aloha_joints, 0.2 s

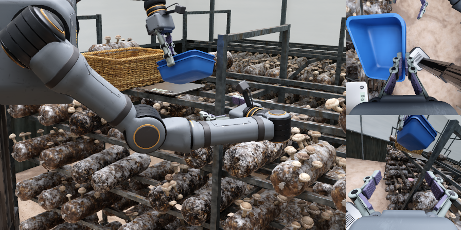R joints 41 -9 52 84 -110 77, 515 69 1236, -42 91 -1, 87 41 27, 106. L joints 13 109 133 121 -61 -6, 403 225 1346, 25 -38 -89, -70 -71 10, 4. Torso joints 932. Camera 227 -1112 1539, 13 96 -26, 99 -13 1
[0.224, 1.906, 2.319, 2.113, -1.060, -0.102, 0.04, 0.719, -0.151, 0.899, 1.466, -1.912, 1.344, 1.00, 0.932]

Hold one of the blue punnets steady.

[0.129, 1.953, 2.360, 2.071, -0.772, -0.263, 0.00, 0.869, -0.272, 0.642, 1.362, -1.861, 1.485, 1.00, 0.932]
